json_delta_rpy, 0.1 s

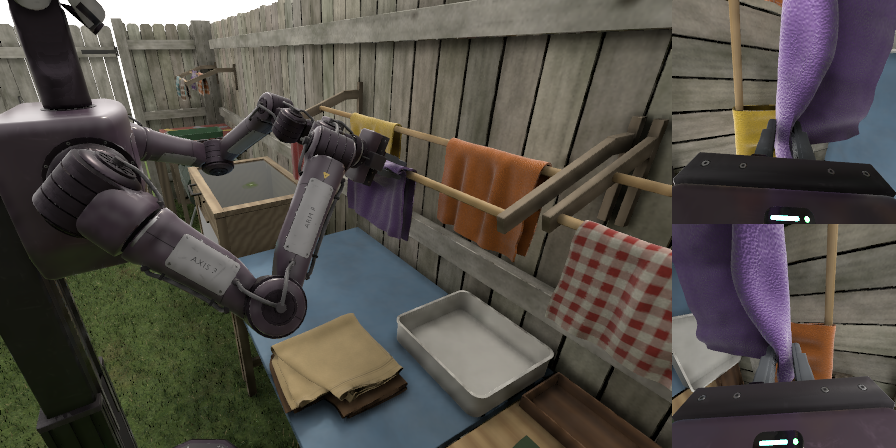R 661 -163 561, 91 -1 -42, 42 -1 91, 21. L 663 28 560, 91 -1 -42, -42 1 -91, 21. Base. Camera 150 -789 811, 43 79 -44, 87 -49 -1

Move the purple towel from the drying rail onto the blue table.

{"right": {"position": {"x": 0.3, "y": 0.2, "z": 0.0}, "grip": 0.16}, "left": {"position": {"x": -0.8, "y": -0.3, "z": 0.1}, "grip": 0.16}}
